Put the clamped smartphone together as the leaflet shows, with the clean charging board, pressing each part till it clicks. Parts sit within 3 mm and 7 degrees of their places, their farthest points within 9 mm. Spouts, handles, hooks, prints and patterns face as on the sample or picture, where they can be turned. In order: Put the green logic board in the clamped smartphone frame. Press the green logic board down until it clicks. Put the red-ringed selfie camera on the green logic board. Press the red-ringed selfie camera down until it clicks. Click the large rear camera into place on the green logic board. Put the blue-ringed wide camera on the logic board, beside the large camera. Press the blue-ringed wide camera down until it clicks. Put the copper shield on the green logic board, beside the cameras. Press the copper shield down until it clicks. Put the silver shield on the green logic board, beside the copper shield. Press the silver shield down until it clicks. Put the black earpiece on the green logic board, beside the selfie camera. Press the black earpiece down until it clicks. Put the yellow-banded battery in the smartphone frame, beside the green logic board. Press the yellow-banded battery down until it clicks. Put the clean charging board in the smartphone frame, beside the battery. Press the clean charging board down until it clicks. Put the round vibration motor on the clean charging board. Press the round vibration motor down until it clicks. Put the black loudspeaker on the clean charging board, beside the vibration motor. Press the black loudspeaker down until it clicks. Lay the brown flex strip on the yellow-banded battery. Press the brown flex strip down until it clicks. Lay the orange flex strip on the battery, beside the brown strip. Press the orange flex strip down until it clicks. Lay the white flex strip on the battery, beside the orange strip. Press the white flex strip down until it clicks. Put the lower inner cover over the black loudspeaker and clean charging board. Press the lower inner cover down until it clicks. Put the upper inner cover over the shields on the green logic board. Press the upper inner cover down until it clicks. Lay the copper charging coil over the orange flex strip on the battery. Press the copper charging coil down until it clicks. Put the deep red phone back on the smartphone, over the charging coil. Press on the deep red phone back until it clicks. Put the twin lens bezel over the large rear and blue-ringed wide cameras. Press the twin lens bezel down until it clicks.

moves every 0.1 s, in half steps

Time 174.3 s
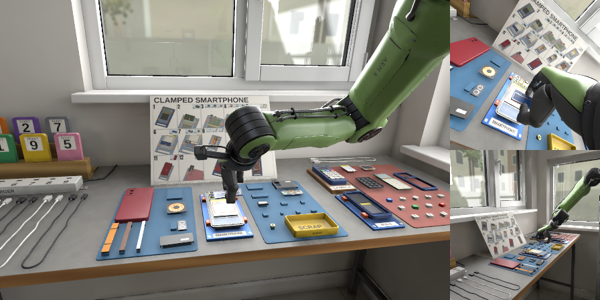C519 R505576389499600510488490599011t517529607i518564608m506545563r490543556e574530394

R500544500e500544500
R498546499e500544500
R498546499e500544500
R500542497e500544500
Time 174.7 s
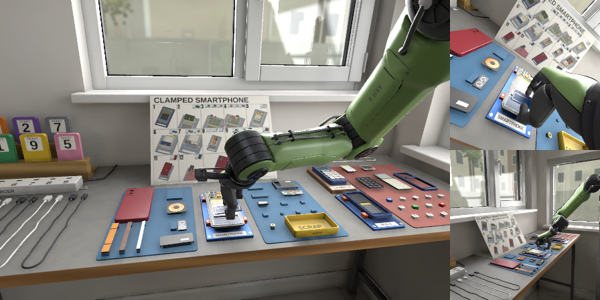C519 R505586389499600510488490599011t517529607i518564608m506545563r490543556e574540394

R501534498e498542503
R500524500e498530503
R500514500e499516502
hold
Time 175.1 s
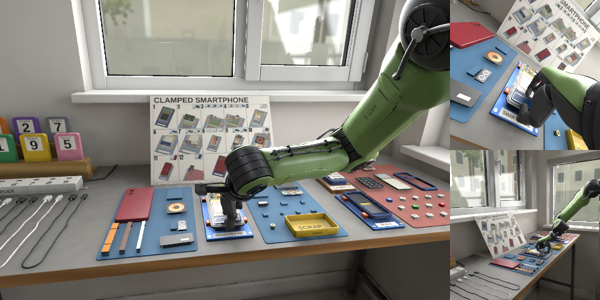C519 R505591389499599510488490599011t517529607i518564608m506545563r490543556e574547394

R500502500
hold
hold
Rt500504498i500495499
Rt500501500i500499500
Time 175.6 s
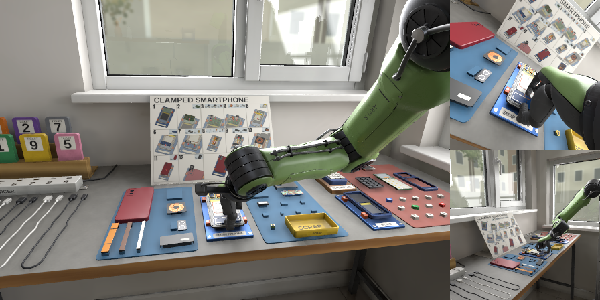C519 R505591389499599510488490599011t517529607i518564608m506545563r490543556e574547394

Rt500499500i500501500
Rt500497500i500503500
Rt500496500i500504500
hold
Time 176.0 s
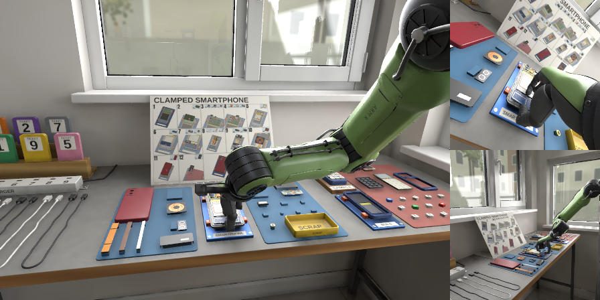C519 R505591389499599510488490599016t517525607i518567607m506545563r490543556e574547394

Ri499503501
Ri499503501
hold
Ri499503501
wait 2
R500500500
R500488500e500488500
